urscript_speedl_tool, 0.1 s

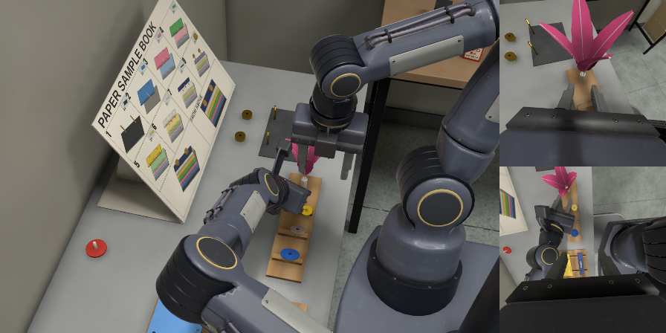R 121 849 686, 0 100 0, 97 0 -22, 59. L 90 1078 816, 38 71 59, 84 0 -54, 32. Base. Camera 1134, 0 78 63, 100 0 0

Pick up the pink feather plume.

speedl(in_tool([0.000, 0.000, 0.000, 0.00, 0.00, 0.00]), a=5) # right
rq_move(118) # right
speedl(in_tool([0.016, 0.001, 0.074, -0.01, 0.43, 0.00]), a=5) # left
rq_move(183) # left
set_base([0.000, 0.000, 0.00])
